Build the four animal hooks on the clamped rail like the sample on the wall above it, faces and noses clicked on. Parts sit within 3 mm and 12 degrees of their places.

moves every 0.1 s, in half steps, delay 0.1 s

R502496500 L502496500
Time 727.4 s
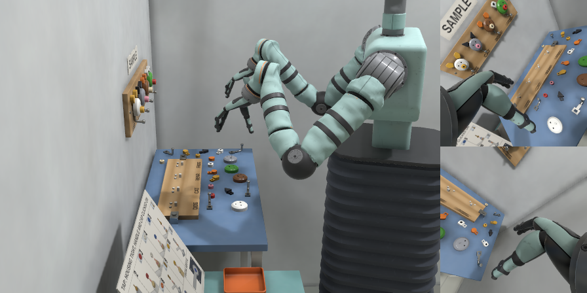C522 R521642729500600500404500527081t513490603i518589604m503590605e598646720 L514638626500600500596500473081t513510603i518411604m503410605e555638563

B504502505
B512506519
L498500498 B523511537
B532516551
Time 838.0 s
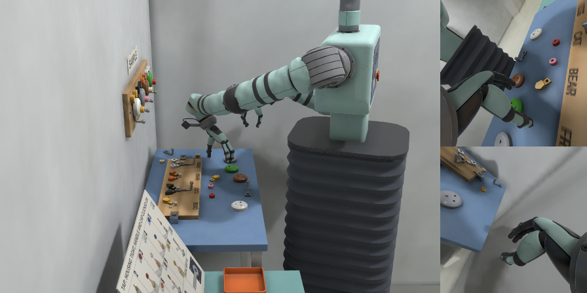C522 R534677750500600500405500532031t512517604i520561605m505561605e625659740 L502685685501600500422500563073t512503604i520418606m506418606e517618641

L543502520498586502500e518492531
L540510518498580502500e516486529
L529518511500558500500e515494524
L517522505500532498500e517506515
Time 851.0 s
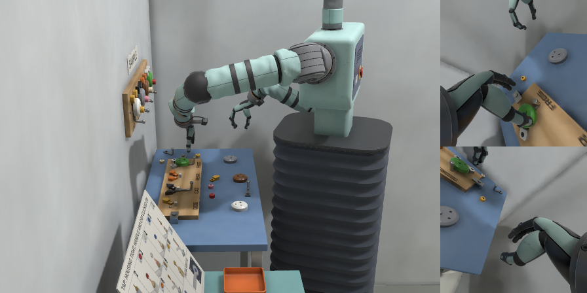C522 R522677745500600500405500533031t512517604i520561605m505561605e612662741 L476678696500600500492500400072t513503604i520418606m505419606e489600610

L588502533500570500500
L593502534500574500500
L593504536500574500500
L591510537500574500500
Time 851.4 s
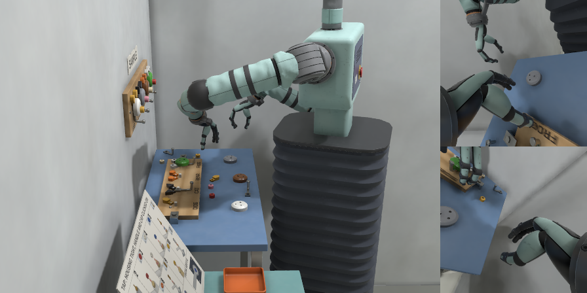C522 R522677745500600500405500533031t512517604i520561605m505561605e612662741 L494679704499600500442500418073t513504604i520418606m505418606e491608618

L582526534500568500500e522528579
L571540530500558498500
L544542518500536500500
L517536505
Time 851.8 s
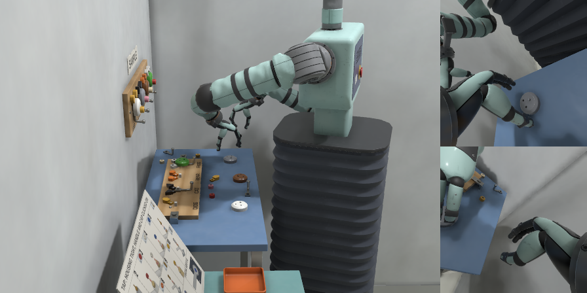C522 R522677746500600500405500533031t512517604i520561605m505561605e612662741 L511686711500600501411501454073t513504604i520418606m505418606e496615634

L505520497500502500500
hold
hold
hold
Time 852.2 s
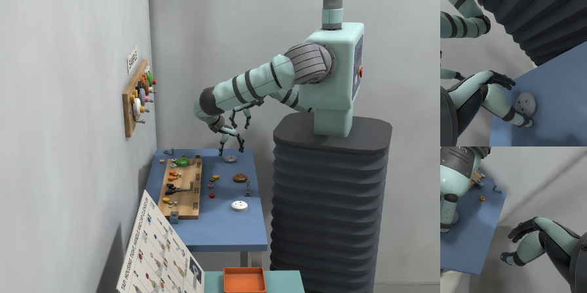C522 R522677745500600500405500533031t512517604i520561605m505561605e612662741 L512690711500600501410501456073t513504604i520418606m505418606e498619637

hold
hold
L500498500
hold
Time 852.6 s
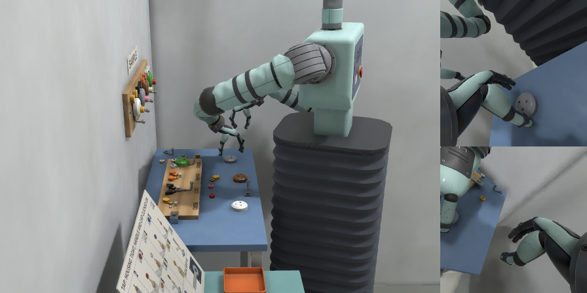C522 R522677745500600500405500533031t512517604i520561605m505561605e612662741 L512690711500600501410500456073t513504604i520418606m505418606e498619637

hold
L498516500t500497500i500501500m500502500
L496534501498500502500t500491500i500507500m500508500
L498532500t500488500i500511500m500511500
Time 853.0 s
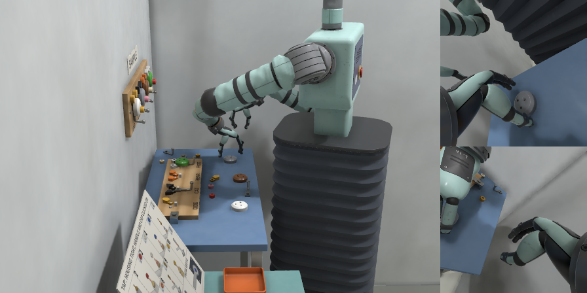C522 R522677745500600500405500533031t512517604i520561605m505561605e612662741 L511693712500600501410500456070t513502604i520419606m505419606e499620638

L500522500t500488500i500510500m500512500
L502512498t500495500i500510500m500505500
L502504498t500496500i500503500m500505500
Lt499500500i500498500m501501500
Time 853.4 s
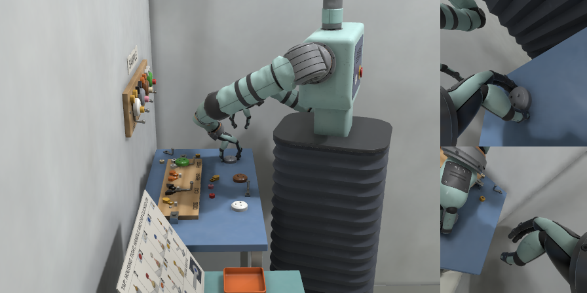C522 R522677745500600500405500533031t512517604i520561605m505561605e612662741 L511698712499600500410500456049t513492605i520430606m505430605e502623640

Lt500489499i500503499m500505499
Lt501479497i499509499m500510498
Lt502472494i499513498m500514496
Lm500514497
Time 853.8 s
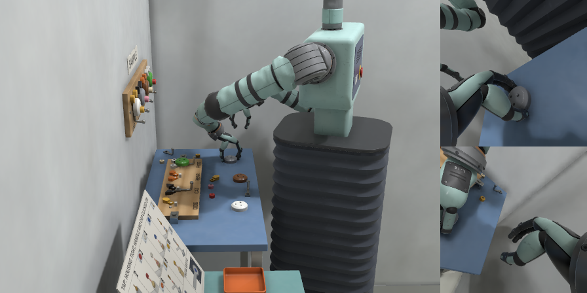C522 R522677745500600500405500533031t512517604i520561605m505561605e612662741 L511698712500600500410500456045t513488604i520430605m505431605e502623640

Lt502473494i499515498m500517496
Lt502474494
Lt502475495i498513499m500515497
L500496498t502479496i498511499m500512498
L500482498t501481496i499509499m500511498
L499462496500498500500t501482497m500510498
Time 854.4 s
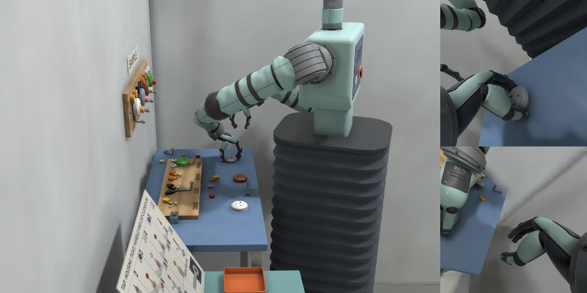C522 R522677745500600500405500533031t512517604i520561605m505561605e612662741 L511698712500600500410500456045t513489605i520431605m505432605e502623640

L495434485500494500500t501484497i499508499e467456468
L485416466500486500500e456442446
L465434438500472500500e459452410
L447464411502458498500t501481497i499509499m500511498e470468384
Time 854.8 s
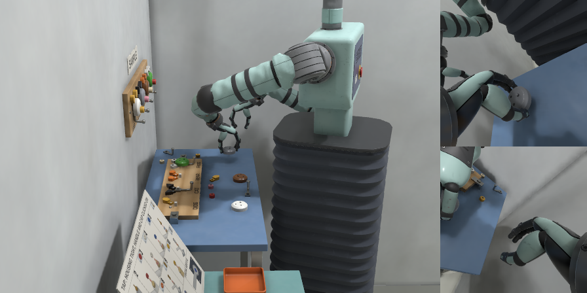C522 R522677746500600500405500533031t512517604i520561605m505561605e612662741 L509685709499600500413499451045t513490604i520431605m505432605e495614633

L440484396502452498500t501479497
L439494392500452498500t501478496i499510499
L440498396500452498500
L441498398500452500500t501479496
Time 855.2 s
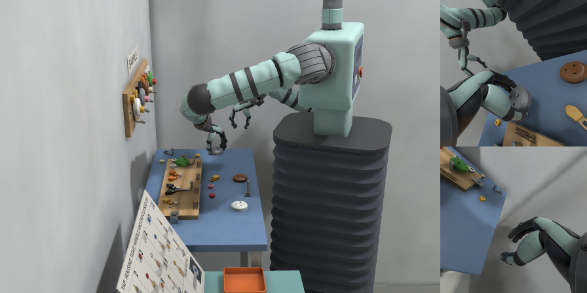C522 R522677745500600500405500533031t512517604i520561605m505561605e612662741 L497681688499600501434500425045t513489604i520431605m505432605e492608606

L441496398500452500500
L441498398500452500500e527474413
L441498398500452500500t501480497i499509500e529472423
L441500400500454500500e531476432
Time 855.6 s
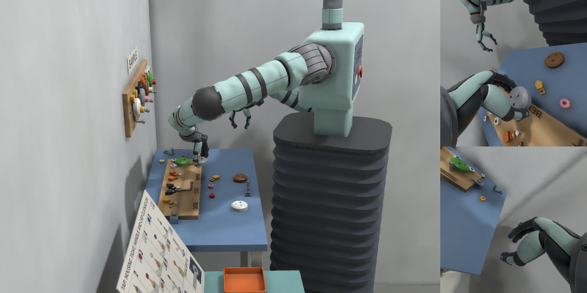C522 R522677745500600500405500533031t512517604i520561605m505561605e612662741 L483681665499600501466500406045t513489604i520431605m505432605e497604584

L442508404500456500500t501481497i499509499e532488445
L448516413500458500500t501482497
L466524442498472500500m500510498
L484524473498486500500i499508499
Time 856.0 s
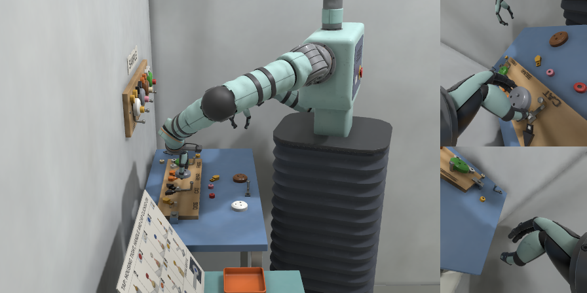C522 R522677745500600500405500533031t512517604i520561605m505561605e612662741 L469684642499600501503501400045t513490604i520432605m505432605e505601570

L496514491
hold
hold
hold
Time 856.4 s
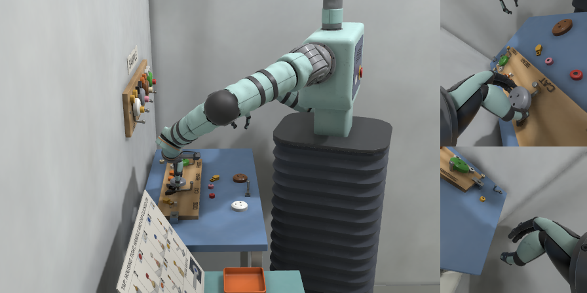C522 R522677745500600500405500533031t512517604i520561605m505561605e612662741 L468687640499600500506500400045t513489604i520431605m505432605e505602570

hold
hold
L503498504
hold
hold
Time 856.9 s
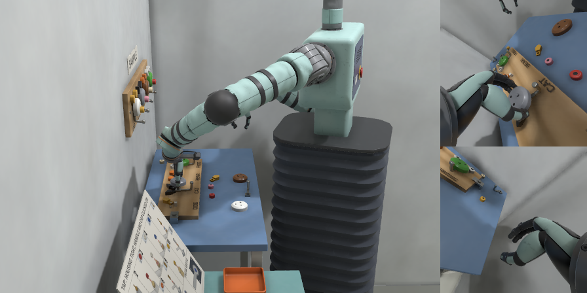C522 R522677745500600500405500533031t512517604i520561605m505561605e612662741 L468687640499600500506500400045t513489604i520431605m505432605e505602570

hold
L501500504
L499506504
L501510504
L500510502
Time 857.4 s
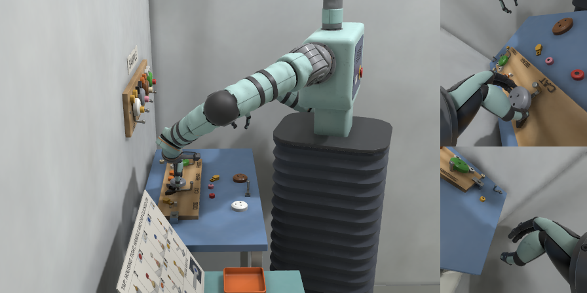C522 R522677745500600500405500533031t512517604i520561605m505561605e612662741 L467688641499600500506500400045t513489604i520431605m505432605e505604571

L502510500
L502510500
L502508502
L502506500
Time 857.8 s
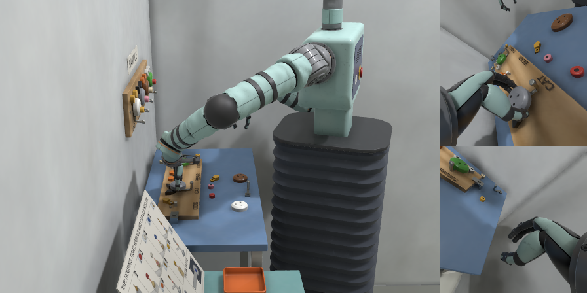C522 R522677745500600500405500533031t512517604i520561605m505561605e612662741 L467691641499600500506500400045t513489604i520431605m505432605e505606571

L502502500
hold
hold
L502498500t501477496i498511499m500513497
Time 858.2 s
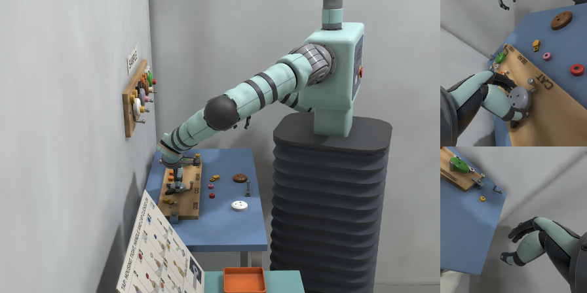C522 R522677745500600500405500533031t512517604i520561605m505561605e612662741 L467692641499600500506500400045t513489604i520431605m505432605e505607572

L502500500t503464489i498518497m500519494
L502508500t503459486i498521496m500522493
L502516500t504458485i498522496m500523493
L502520500
L502526500m499522493
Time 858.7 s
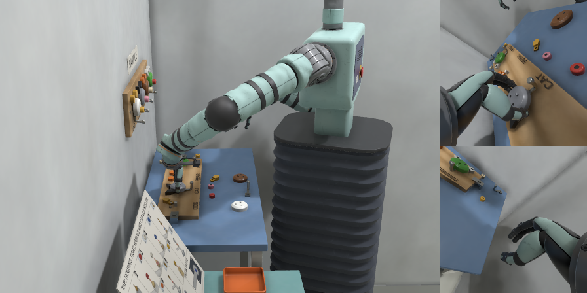C522 R522677745500600500405500533031t512517604i520561605m505561605e612662741 L467693641499600500506500400044t513489604i521432605m505432605e505608572

L502526500
L502520500
L502508498
L502496498
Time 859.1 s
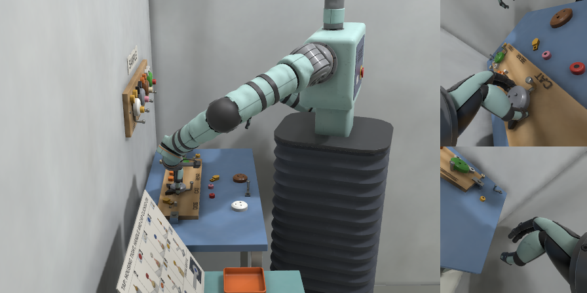C522 R522677745500600500405500533031t512517604i520561605m505561605e612662741 L467694641499600501506501400044t513489605i521433605m504433604e505609573

L502490498
L502484500500500500500t504460486i498520496m500521494
L502484500
Lt503462487i498519496m500521494
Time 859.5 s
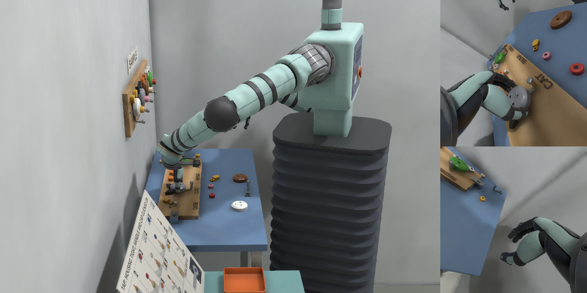C522 R521677745500600500405500533031t512517604i520561605m505561605e612662741 L467693641500600500506500400044t513489605i521432605m504433605e506608572

hold
Lt503464488m501520494
hold
L502486500t503465489i497518497
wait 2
L502488500t501481497i499509499m500510498
Lt500501500i501500500m500501500
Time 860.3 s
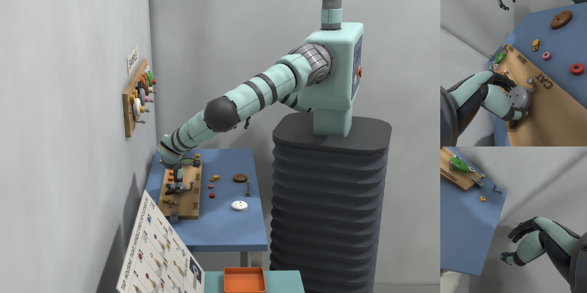C522 R522677745500600500405500533031t512517604i520561605m505561605e612662741 L467693641499600501506501400044t513489605i521432606m505432605e506608571

L502490500i500499500m500499500
Lt500501500i500499500m500499500
Lt500501500i500499500m500499500
Lt500502500i500498500m500498500
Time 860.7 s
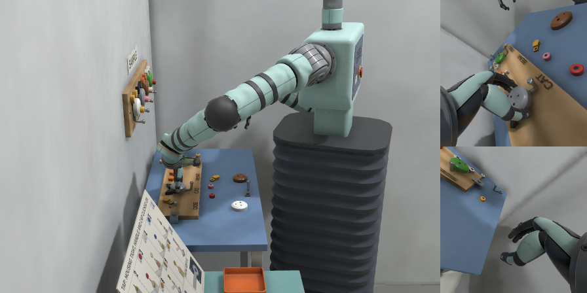C522 R522677745500600500405500533031t512517604i520561605m505561605e612662741 L467692640499600500506500400049t513491605i521429606m505429606e506607571

Lt500509499i500492499m500492499
L502494502i499491499m501490499
Lt500505500i499495500m501494500
Lt500501500i499500500m501500500
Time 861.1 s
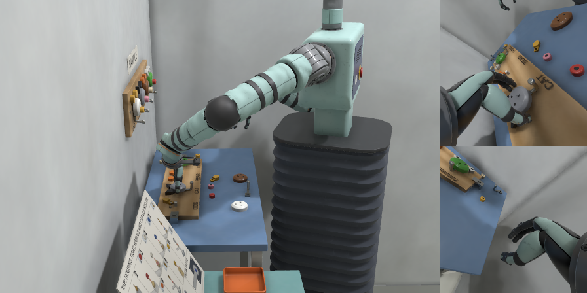C522 R522677745500600500405500533031t512517604i520561605m505561605e612662741 L467692641499600500506500400065t513498604i521421605m505421605e506607571

Lt500499500i500503500m500503500
Lm500503500
L502494500t500496500i500503500m500502500
L502476502500502500500t500491500i500508500m500507500
L507456505500508500500t500487500i500513500m500512500e495470495
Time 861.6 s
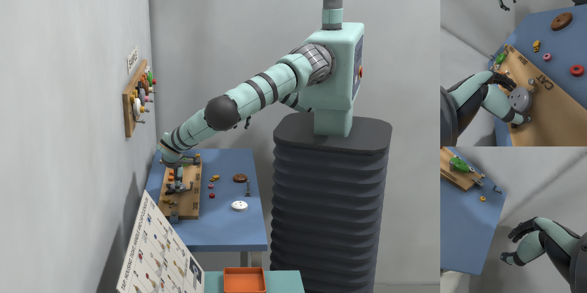C522 R522677745500600500405500533031t512517604i520561605m505561605e612662741 L467691641499600500506500400059t513496604i520425605m506424605e506607571

L522448518500534500500t500495500i500506500m500512500e489474504
L535450534500564500500t500496500i500505500m500505500
L546468546498582500500t500497500i500503500m500503500
L548486547498588500500t500492499i499505500m500504499
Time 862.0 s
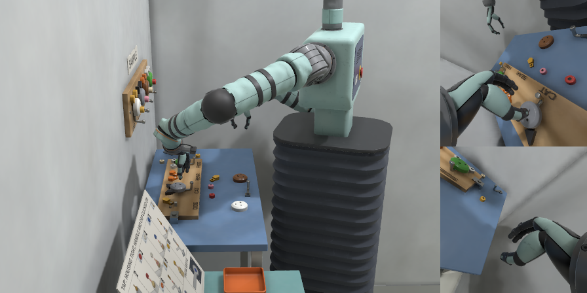C522 R522677745500600500405500533031t512517604i520561605m505561605e612662741 L473681645499600500473500404040t513488604i520435605m506435605e503602572

L549496549500590498500t499500500i500501500m500501500
L551496549500592498500t500496500i500502500m500503500e465516580
L551496549498590498500t500501500i500499500m500499500e466508586
L551496549498590500500e470508592
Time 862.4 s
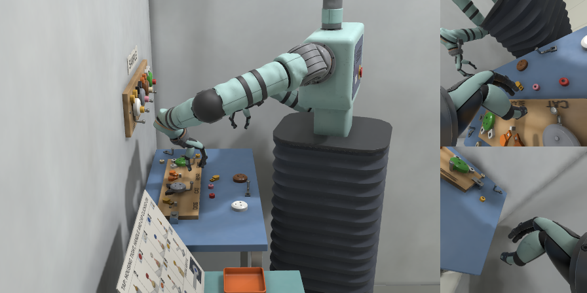C522 R522677745500600500405500533031t512517604i520561605m505561605e612662741 L483680656499600501418500442033t513483604i520438605m506438605e497606586

L551498549498592500500
L550500547498590500500
L550514545498586500500
L543528542498578500500
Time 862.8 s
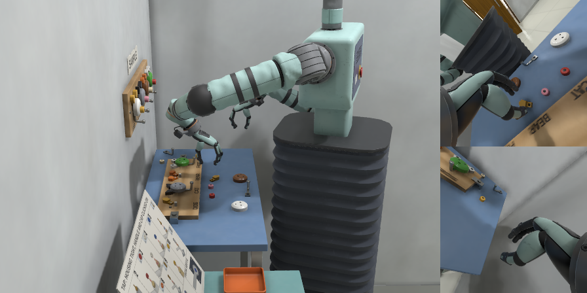C522 R522677745500600500405500533031t512517604i520561605m505561605e612662741 L495682667499600501401499514035t513484604i520437605m506437605e492609610

L528536527498552500500
L515538511500524500500
L509524502
hold
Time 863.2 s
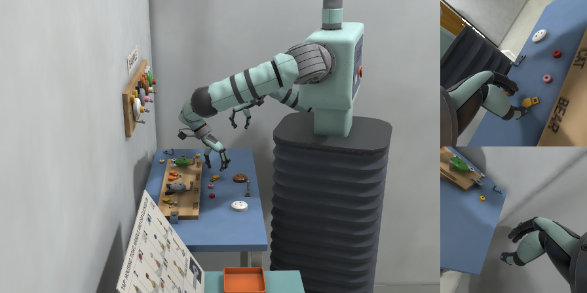C522 R522677746500600500405500533031t512517604i520561605m505561605e612662741 L499689671500600500408500539035t513484604i520437605m506437605e493614620

hold
hold
hold
hold
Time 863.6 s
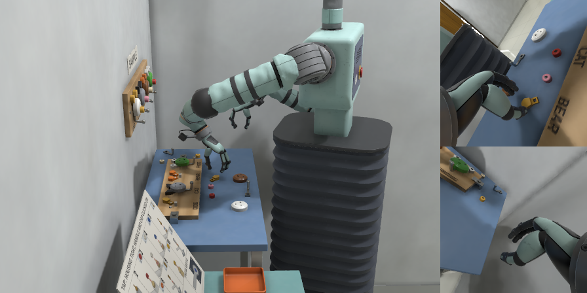C522 R522677745500600500405500533031t512517604i520561605m505561605e612662741 L499690671500600501408499539035t513484604i520437605m506437605e493615620

L500498498
hold
hold
hold
L502516500t500495500i500505500m500505500
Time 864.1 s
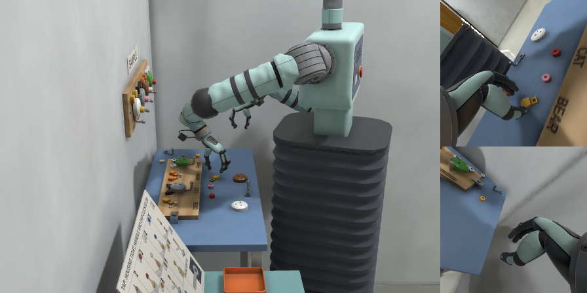C522 R522677745500600500405500533031t512517604i520561605m505561605e612662741 L498690671499600501408499539035t513484604i520437605m506437605e493615620

L500532500t500490500i500511500m500511500
L500532498t500489500i500511500m500511500
L502522500t500498500i500501500m500501500
L502512500t500494499i500502499m499502499
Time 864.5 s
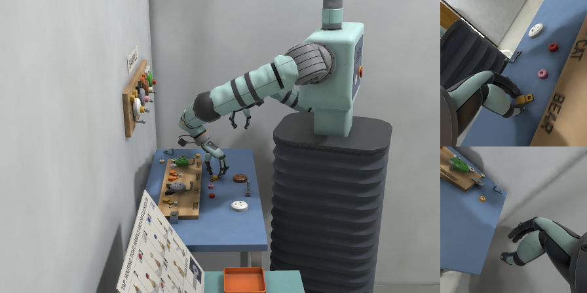C522 R522677745500600500405500533031t512517604i520561605m505561605e612662741 L498695671500600500408500538018t513476604i520446605m506446605e495618621

Li500502499
Lt501493498m500504499
L502498500t501493498i499504499m500504499
Lt501492498m500504499
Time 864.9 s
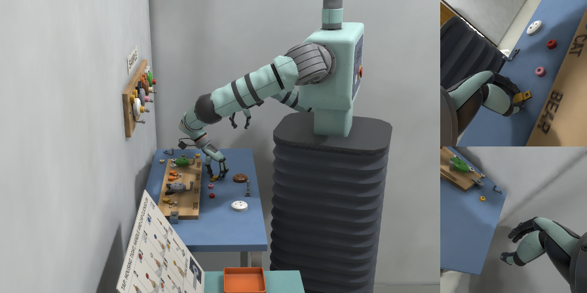C522 R522677745500600500405500533031t512517604i520561605m505561605e612662741 L498697671499600501408499538015t513474604i520446605m505446605e496620622

Li499504499
Lt499501501
Lt498502502
hold
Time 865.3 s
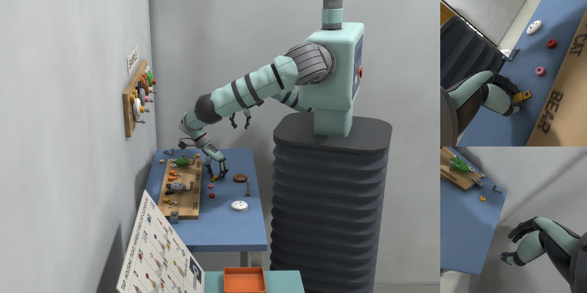C522 R522677745500600500405500533031t512517604i520561605m505561605e612662741 L498697671499600501408499538015t513475604i520447605m505447605e496620622

hold
Lt500495499
Lt501493498
hold
